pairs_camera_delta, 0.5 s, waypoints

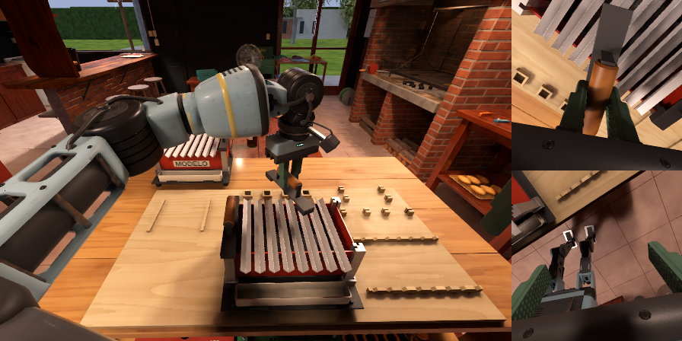R 338 71 234, 0 82 57, 96 16 -24, 110. L 80 23 511, 0 82 57, -88 27 -38, 21. Base. Head 17 34. Camera 525, 0 -83 -57

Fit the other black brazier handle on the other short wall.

R: position x=+0 y=-1 z=-1 rotation rx=-0.2 ry=+0.0 rz=+0.1 | L: position x=+96 y=+26 z=-52 rotation rx=-0.1 ry=+16.6 rz=+11.7 grip=-21 | base forward=+0 left=+0 turn_left=+0.0
